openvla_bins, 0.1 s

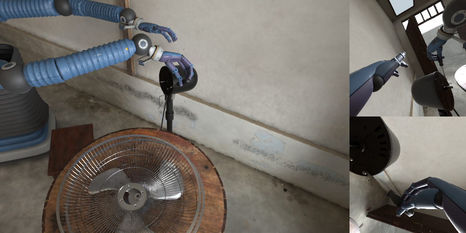R 37 -155 1071, 48 86 15, 77 -50 39, 22, tips 15 23 145, 24 60 142, 6 61 143, -11 61 137. L -87 -351 1254, 39 90 17, -82 26 52, 0, tips 62 -120 84, 33 -128 136, -18 -139 134, -20 -125 135. Camera 1616, 5 -68 -73

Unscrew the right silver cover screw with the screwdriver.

128 128 129 128 126 128 17 128 128 128 128 128 128 128 128 128 128 128 128 128 128 128 128 128 128 1 128 128 128 128 128 128 128 128 128 128 128 128
